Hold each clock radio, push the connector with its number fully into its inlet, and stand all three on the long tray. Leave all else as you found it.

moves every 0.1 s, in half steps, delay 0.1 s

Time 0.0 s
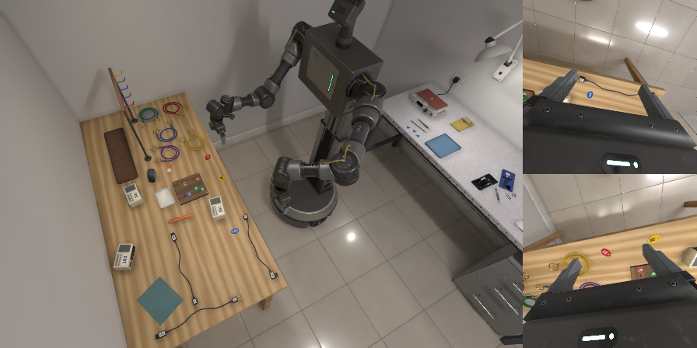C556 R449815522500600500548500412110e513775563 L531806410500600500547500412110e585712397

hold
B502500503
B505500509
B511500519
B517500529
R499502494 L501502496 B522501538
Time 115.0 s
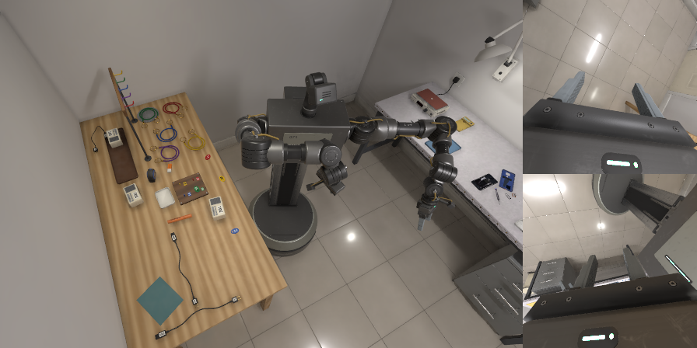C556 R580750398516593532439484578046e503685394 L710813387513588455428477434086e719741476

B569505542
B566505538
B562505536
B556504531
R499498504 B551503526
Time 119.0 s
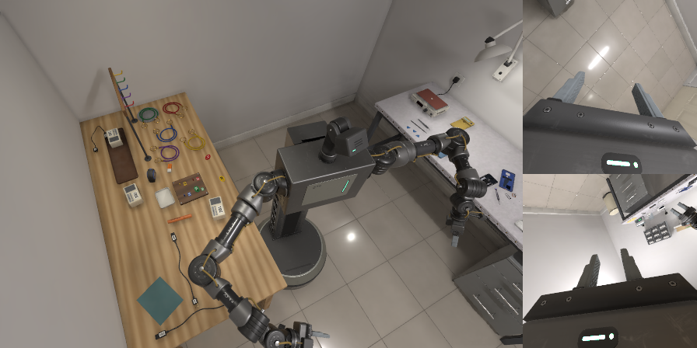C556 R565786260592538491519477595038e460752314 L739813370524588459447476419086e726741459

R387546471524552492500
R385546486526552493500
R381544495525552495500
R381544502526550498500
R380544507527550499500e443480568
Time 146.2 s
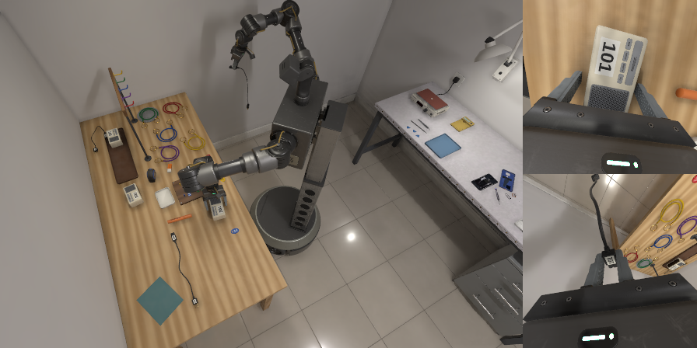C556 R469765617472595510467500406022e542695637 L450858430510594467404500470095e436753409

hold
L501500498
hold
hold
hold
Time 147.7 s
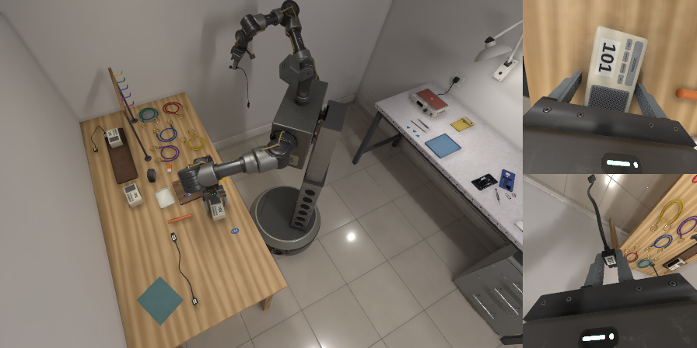C556 R469765617472595510467500406022e542695637 L450858430510594467404500470095e436753409

hold
hold
hold
hold
hold
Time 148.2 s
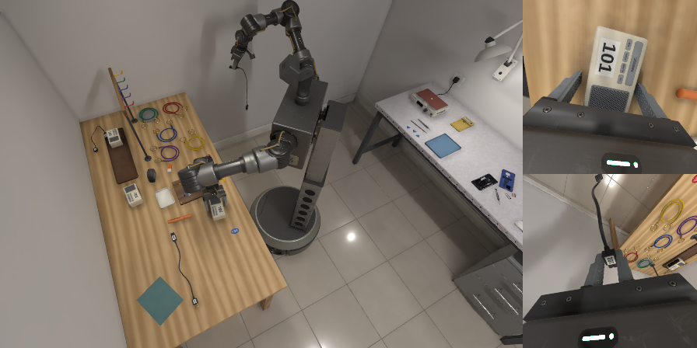C556 R469765617472595510467500406022e542695637 L450858430510594467404500470095e436753409

hold
hold
hold
hold
hold
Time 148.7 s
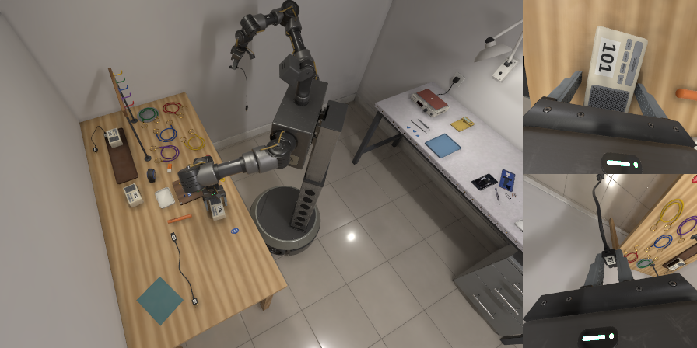C556 R469765617472595510467500406022e542695637 L450858430510594467404500470095e436753409

hold
hold
hold
hold
hold
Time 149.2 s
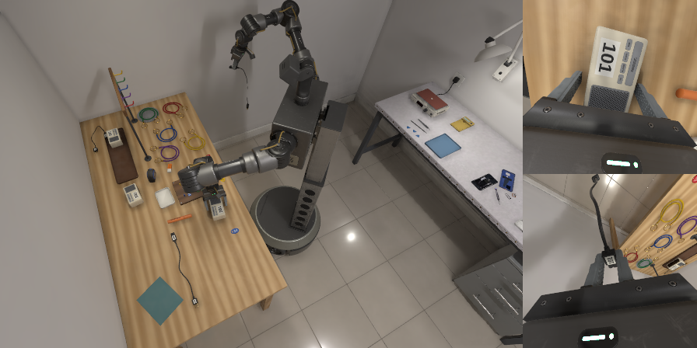C556 R469765617472595510467500406022e542695637 L450858430510594467404500470095e436753409

hold
hold
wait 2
L500500500500500500460
L500500500500500500460
L501500498500500500460
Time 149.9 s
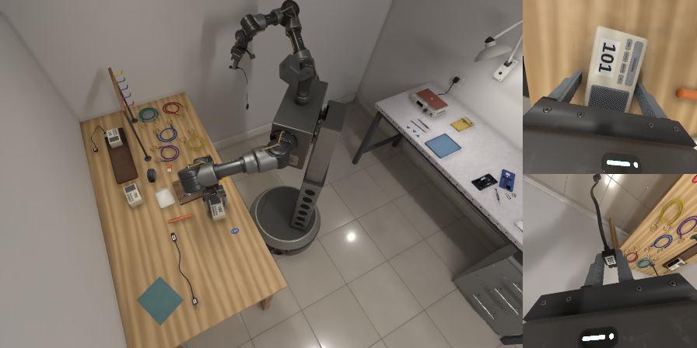C556 R469765617472595510467500406022e542695637 L450858430510594467404500470095e436753409

hold
L500500500500500500460
L500500500500500500490
R499496494 L500492500500500500490
R495488482496498499500e501482488 L500474500500500500490
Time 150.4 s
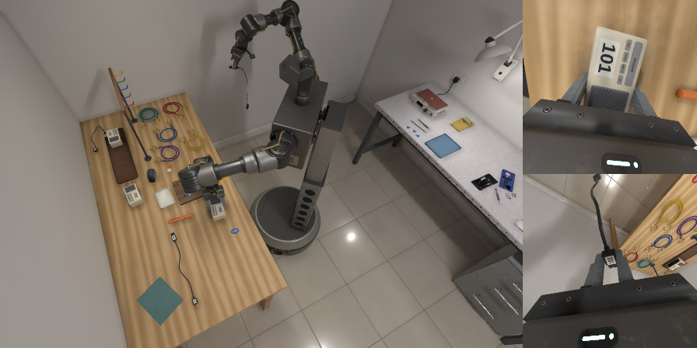C556 R469765617472595510467500406022e542695637 L450858430510594467404500470070e436753409

R491478467489494498500e499474483 L500452500e497460493
R488466453485492497500e495476482 L500428500
R482458440481490499500e487482484 L498408506503500502500
R477452430477486499500e483482482 L492396519514498504500
R476448421475484498500 L484396531526496508500
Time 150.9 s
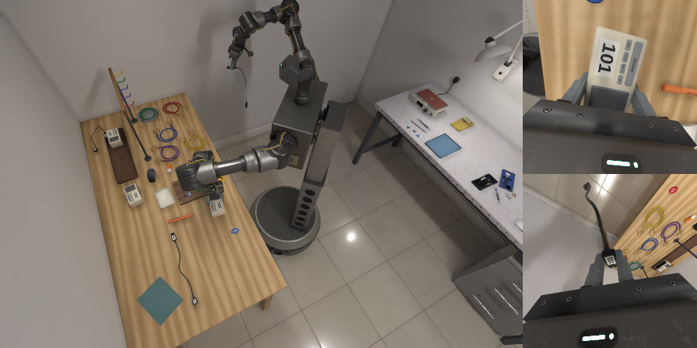C556 R466758607473596498472490404022e541690633 L450844430509595469404500470070e437741406

R476446414473484497500 L477412542536496512500
R476448410472486496500 L474426550542494513500
R476456410471486497500 L470436557544494513500
R477468408469486496500 L466440562545494516500
R478478403468486498500 L466442566545494516500
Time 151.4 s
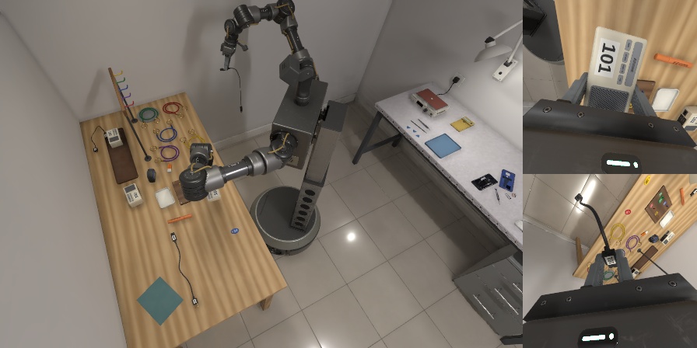C556 R459745584478593471485468407022e533687628 L444821442500600502406500466070e447728386

R482492401466486497500 L463442567545494516500
R486510402466486497500 L463446567545496516500
R489526404466486497500 L462446568545494516500e530510462
R493540413466488497500 L462446568546494514500
R496552423466488497500 L462446568546494514500
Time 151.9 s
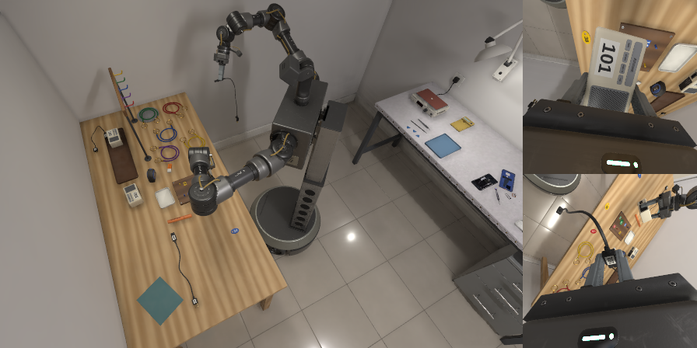C556 R454745557486581443495442419022e521697627 L434807460485590541408502462070e456730373

R499558432466490497500e467584517 L463446567545494516500
R500560435466490497500e469586513 L462444568545494516500
R494560436466492497500e467592507 L463444567545494516500
R488560435463492497500e463596497 L462444564545494516500
R478560432463492497500 L460442564547494517500
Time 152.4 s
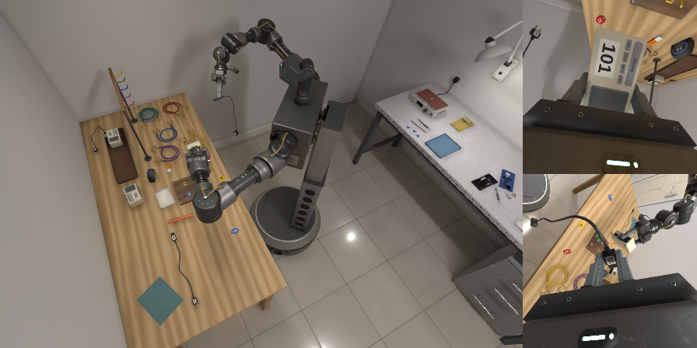C556 R453759538496560420500420440022e511719630 L424792478472563572409507459070e459736369

R465556433466494497500 L462442564548494515500
R451548436472496498500 L463442562548494515500
R442538442479498498500 L464446558545494516500
R439524455488500499500 L468452551539494514500
R443516467 L476458544534496511500
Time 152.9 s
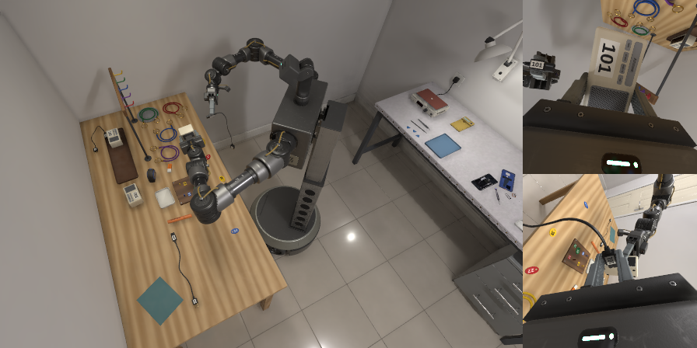C556 R442773521502536407501407464022e498741621 L414777495462524589410512458070e455746373

R455510477 L482466534526496508500
R471506486 L488478521517498507500e486516522
R487502494 L496490509
L502496504
hold
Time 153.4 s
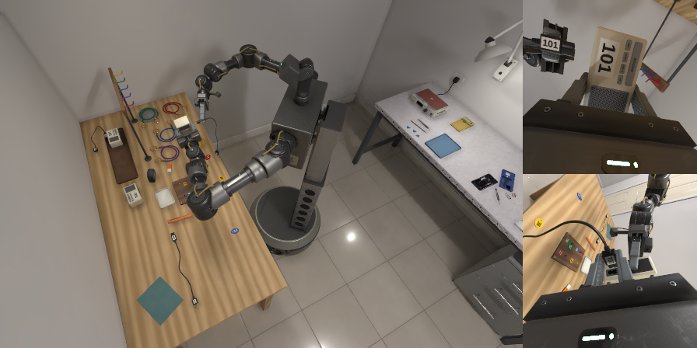C556 R431775515502534406501406466022e491743612 L409770502459503591410514459070e451752379

R503498499 L502498501
hold
L500498500503500499500
hold
hold
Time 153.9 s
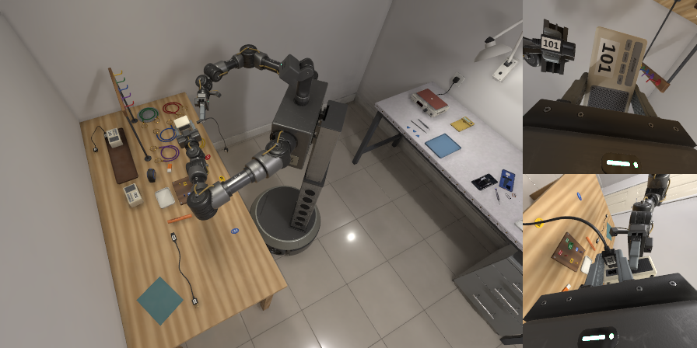C556 R431775515502535406501406465022e491743612 L409770503459503591410514459070e451752379

hold
hold
hold
R498502499
R494506498
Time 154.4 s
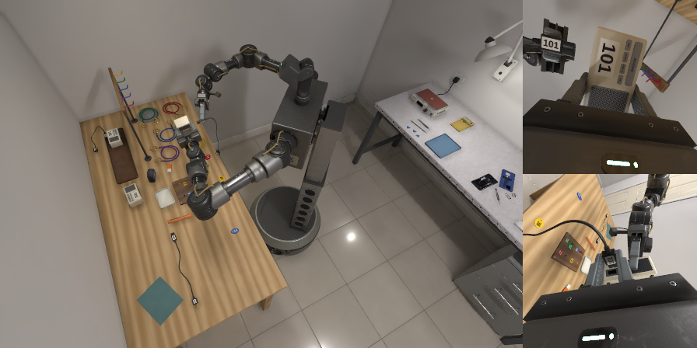C556 R431775515502535406501406465022e491743612 L409770503459503591410515459070e451752379

R491508496
R489508495499500502500
R487508494499502502500
R487508494
R487504494
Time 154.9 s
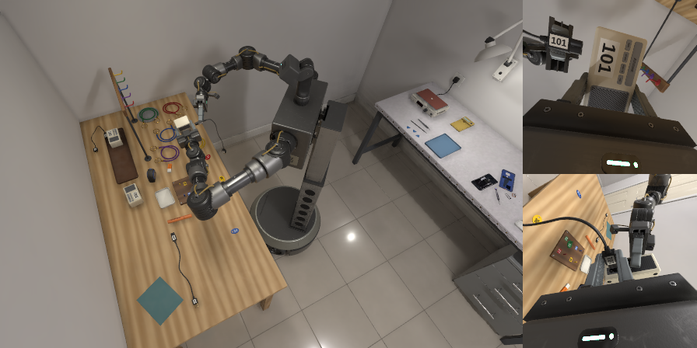C556 R428777514501534406501406466022e489744609 L409770503459503591410515459070e451752379

R486504493
R486502493
R487502494
R487500494
R489500495 L503498502
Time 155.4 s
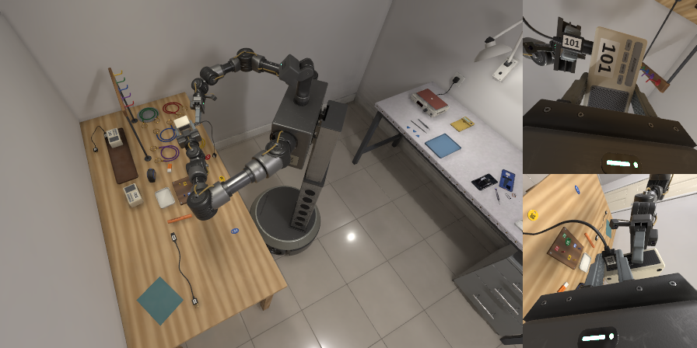C556 R425778512501534406501406466022e487745605 L409770503459503591410515459070e451752379

R491500496
R492500494 L508498506501504498500
R493500496499502502500
hold
hold
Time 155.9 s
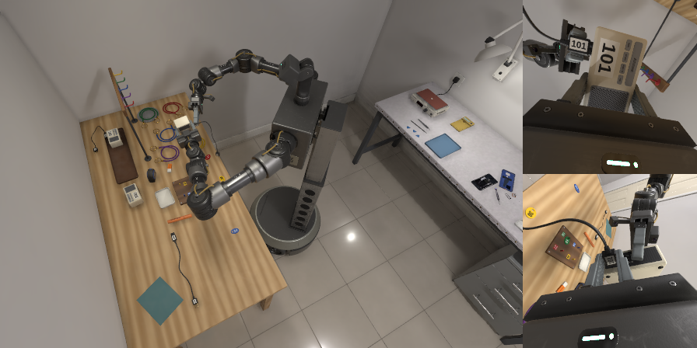C556 R422779512501534406501406466022e485745603 L409770502458503591410514458070e451752379

hold
R495500497501502503500 L513496506504504498500
R489500495501504503500 L516496508505506496500
R486500493 L519494511504508493500
R483500493501506503500 L523494516506512492500
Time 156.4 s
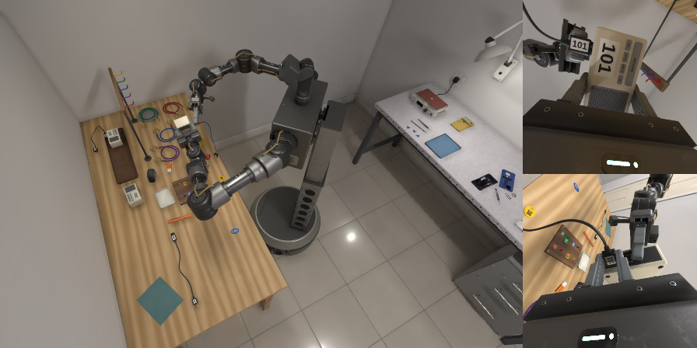C556 R422779511501534406502406466022e485745603 L409770502458503591410514458070e451752379

R483500493 L525494517
R483500493 L524494514507512493500
L524494514
L524496514
R490500493 L519496511503508495500
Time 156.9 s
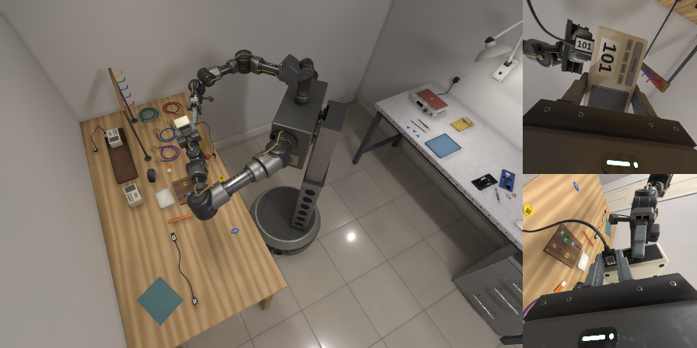C556 R421779511501534406502406466022e484745601 L409770503459503591410515459070e451752379

R493498496500504500500 L512498508502504497500
R498498499500502500500 L505498503501502498500
R501498498501500498500 L498500499499498502500
R504498498 L497500498
hold
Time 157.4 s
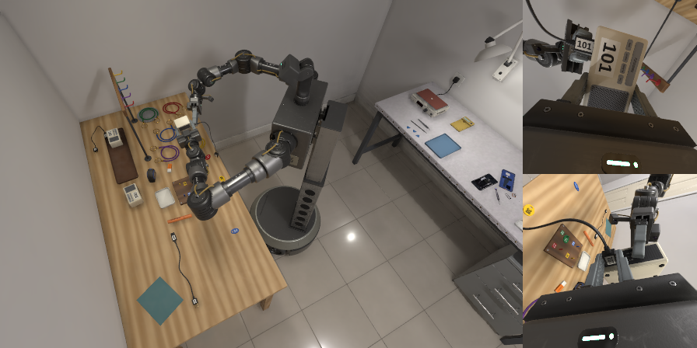C556 R421779511502534406502406466022e484745601 L409770503458503591410515458070e451752379

L497498498
hold
hold
hold
hold
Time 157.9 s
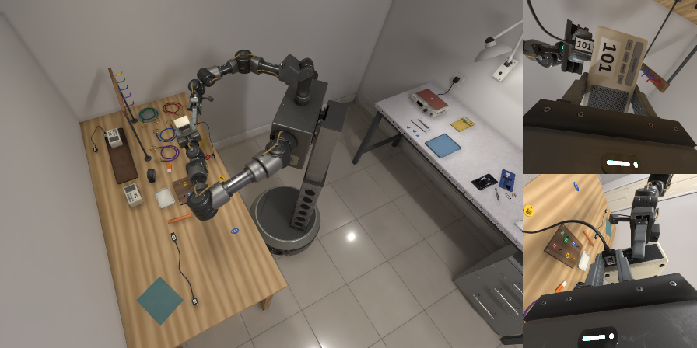C556 R421779511501534406501406466022e484745601 L409770502459503591410515459070e451752379

hold
hold
hold
hold
hold
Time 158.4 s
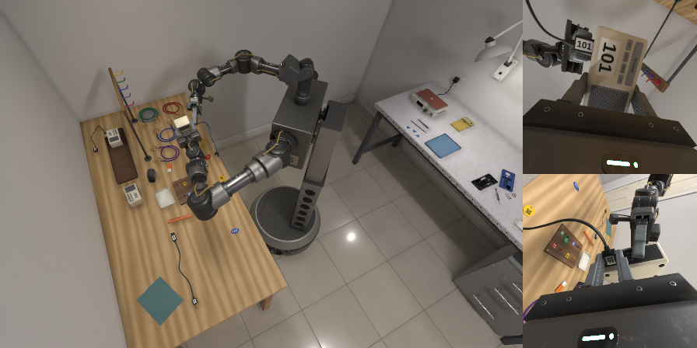C556 R421779511501534406501406466022e484745601 L409770502459503591410515459070e451752379

hold
hold
hold
hold
hold
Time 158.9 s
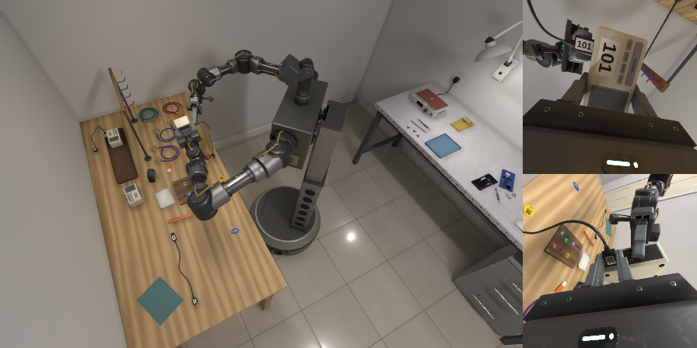C556 R421779511501534406501406466022e484745601 L409770502459503591410515459070e451752379

hold
hold
hold
hold
hold
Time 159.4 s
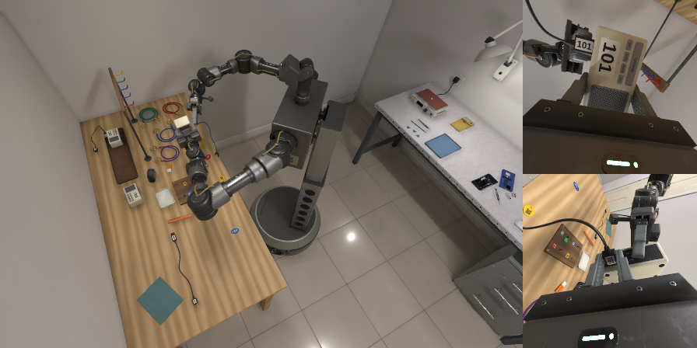C556 R421779511501534406501406466022e484745601 L409770502459503591410515459070e451752379

hold
hold
hold
hold
hold
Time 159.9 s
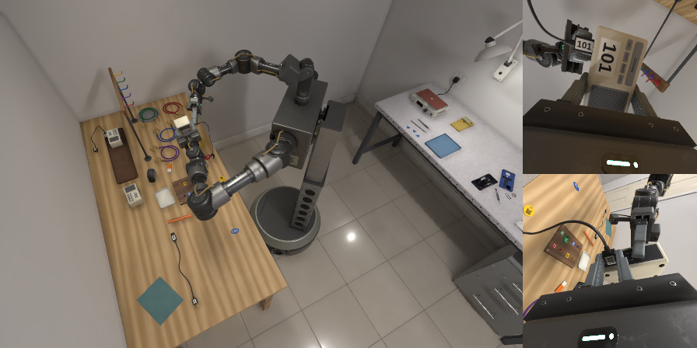C556 R421779511501534406501406466022e484745601 L409770502459503591410515459070e451752379

hold
hold
hold
hold
hold
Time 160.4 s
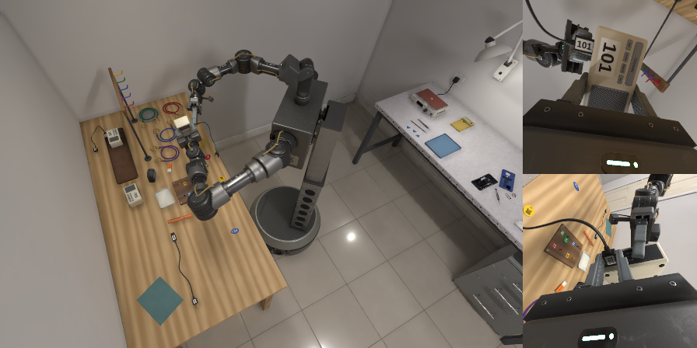C556 R421779511501534406501406466022e484745601 L409770502459503591410515459070e451752379

hold
hold
hold
hold
hold
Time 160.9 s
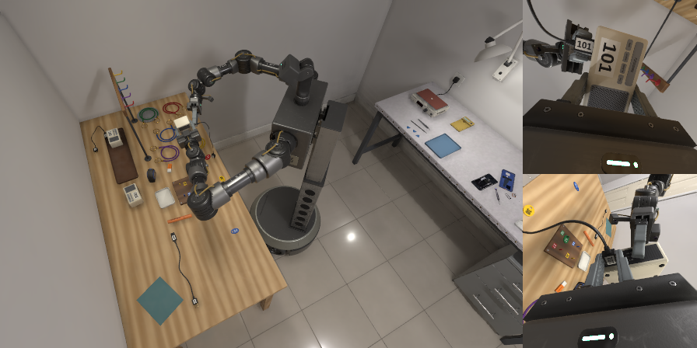C556 R421779511501534406501406466022e484745601 L409770502459503591410515459070e451752379

hold
hold
hold
hold
hold
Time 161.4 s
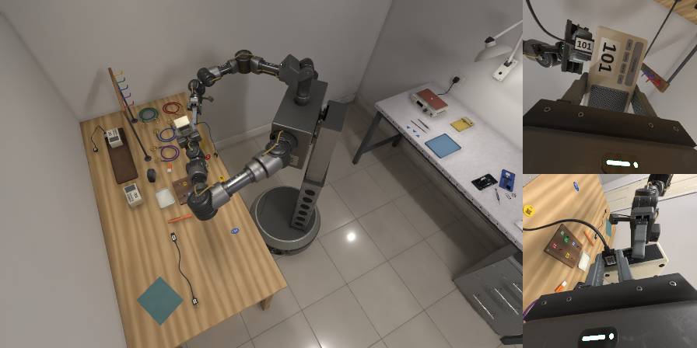C556 R421779511501534406501406466022e484745601 L409770502459503591410515459070e451752379

hold
hold
hold
hold
R504498501498498499513
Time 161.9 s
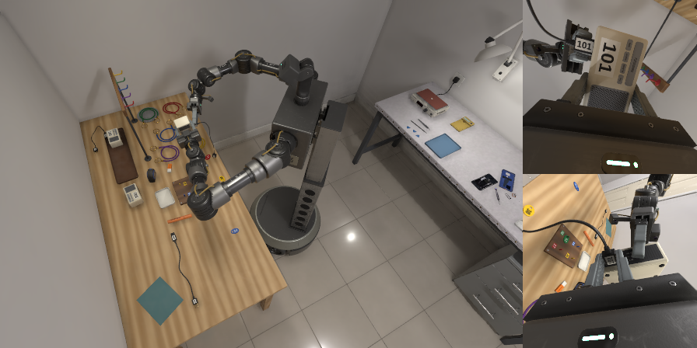C556 R421779511501534406501406466022e484745601 L409770502459503591410515459070e451752379

hold
hold
hold
R502498504
R501492520
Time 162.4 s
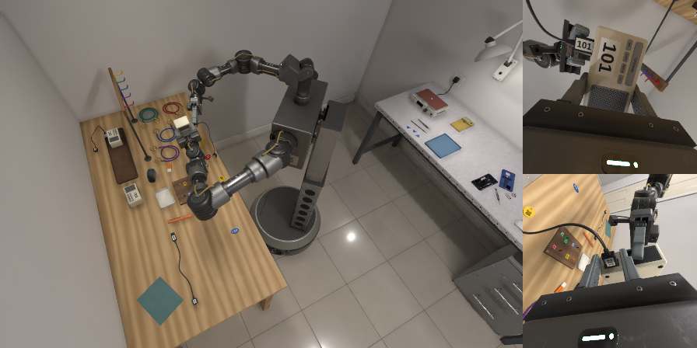C556 R421779511502533406501406467035e484745601 L409770502458504591411514458070e451752379

R502486537
R507476558502500501500
R519470561506498502500e526460541 L502498501
R549468531516496501500e527444542
R574480489525494502500e523440530 L502494497501498503500
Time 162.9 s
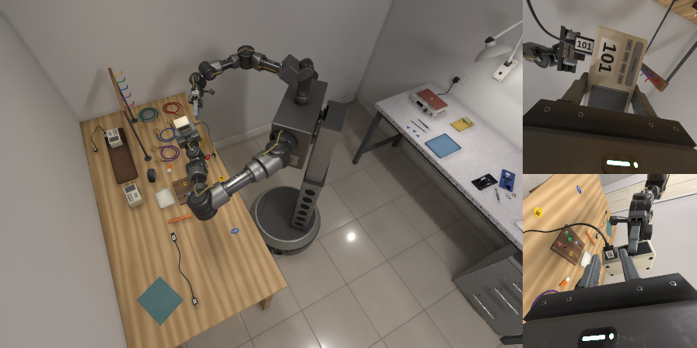C556 R423774522502535407502406465035e488740608 L409770502458504591410514458070e451752379

R573518459531490504500e504450501 L500484486497498505500
R553556449534490503500e485464468 L496472473493500507500
R520578456531490504500 L493460460489500512500
R494580472527492503500 L492450447485498519500
R487566484521494502500 L491442434481498521500e544450448
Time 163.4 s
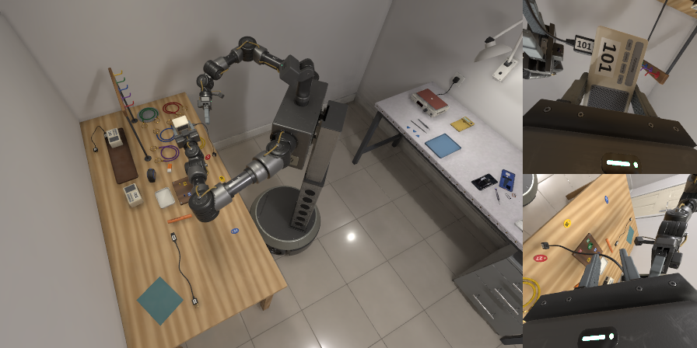C556 R437782513507559420508419441035e488729606 L408765497457506590410506456070e454748375

R489546491515496503500 L493438423477498523500
R496522495 L496440416476498525500
L497446411476498525500
L494450407477500523500
L493454406476500522500
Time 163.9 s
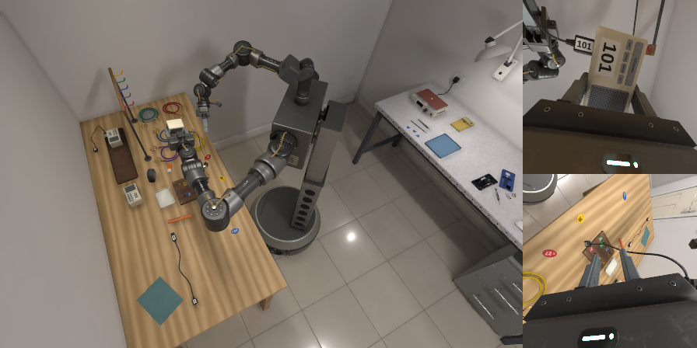C556 R435793511509568427511426433035e483729597 L406750476453514587413477457070e469738360

L494458405474500524500
L496462401474502524500
L496466401474502524500
L496466401474502524500
L496468401476504522500
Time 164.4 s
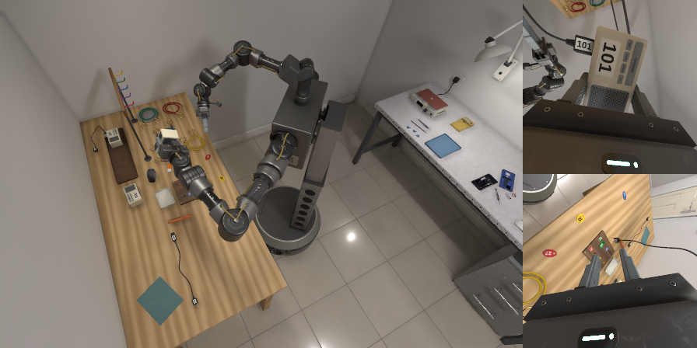C556 R435793511509568427511426433035e483729597 L404740450450524583420450466070e485737350

L496468401476504522500
L496468401476504522500
L497470404474506521500
L496470413475506519500
L497474428480504516500
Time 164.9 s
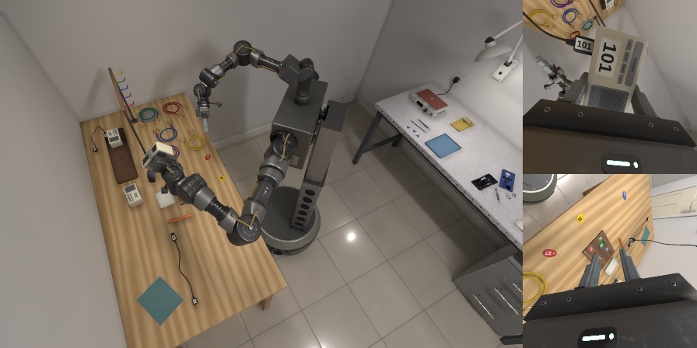C556 R435793511509568427511426433035e483729597 L403732423448532579432429484070e493738346

L498480446485504512500
L498486463489502509500
L497492483
hold
hold
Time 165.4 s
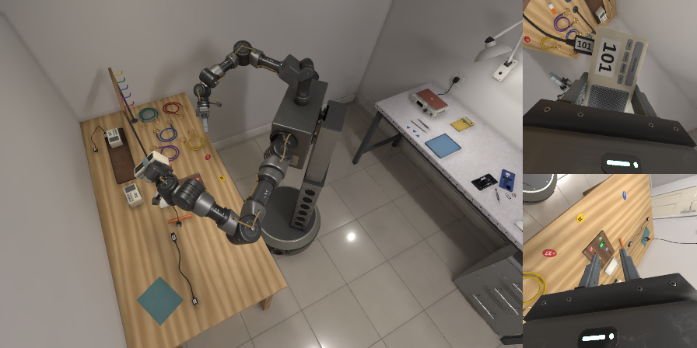C556 R435793511509568427511426433035e483729597 L403728409446537576439421495070e493737347

hold
hold
L503496499499502502500
hold
hold
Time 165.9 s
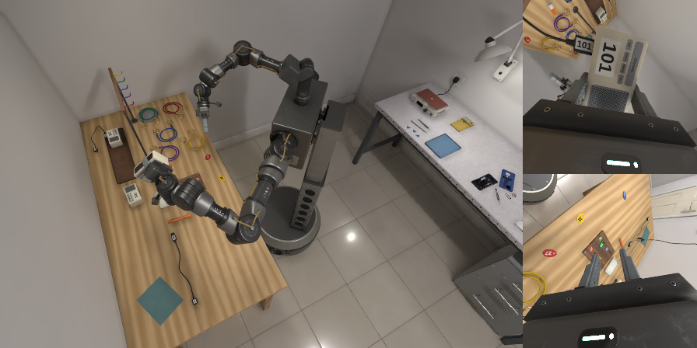C556 R435793511509568427511426433035e483729597 L403728409446537576439421496070e492736347

hold
B500500500
L502498501 B504500498
B512500495
B522500488
